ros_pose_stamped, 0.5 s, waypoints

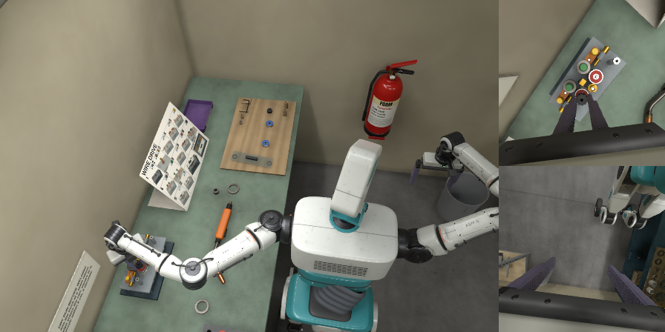R 382 -336 219, 0 0 -100, 0 100 0, 128. L -92 748 135, 0 0 -100, 71 -71 0, 26. Base. Camera -570 110 1600, 55 16 -82, 18 -98 -7
right_pose: {position: {x: 0.3816, y: -0.3359, z: 0.2190}, orientation: {x: 0.000, y: 1.000, z: 0.000, w: 0.000}}
right_gripper: {position: 0.1280}
left_pose: {position: {x: -0.0917, y: 0.7484, z: 0.1349}, orientation: {x: -0.924, y: -0.383, z: -0.002, w: 0.001}}
left_gripper: {position: 0.0264}
base: {forward: 0.0000, left: 0.0000, turn_left: 0.000}

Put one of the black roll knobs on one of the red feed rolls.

left_pose: {position: {x: -0.0905, y: 0.7489, z: 0.1266}, orientation: {x: -0.924, y: -0.383, z: -0.001, w: 0.001}}
left_gripper: {position: 0.0167}
base: {forward: 0.0003, left: 0.0000, turn_left: 0.000}
